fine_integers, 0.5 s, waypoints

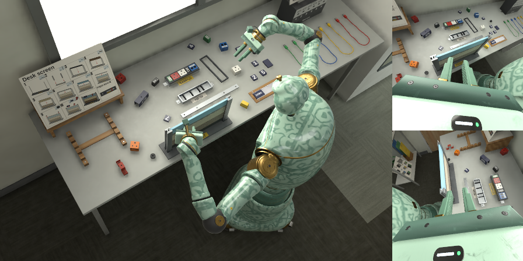R 436 -235 1139, 33 69 -64, 90 -44 -1, 23. L 436 238 1143, 34 -69 -64, -89 -45 1, 23. Base. Camera 117 964 2642, 17 -43 -88, -86 -50 8
43596,-23523,113891,-21183,-13206,-9846,2346,43629,23795,114303,21282,-13079,9856,2260,0,0,0

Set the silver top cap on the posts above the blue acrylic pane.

43987,-23010,112168,-21109,-13287,-9814,4446,43603,23857,114303,21217,-13148,9876,2260,0,0,0
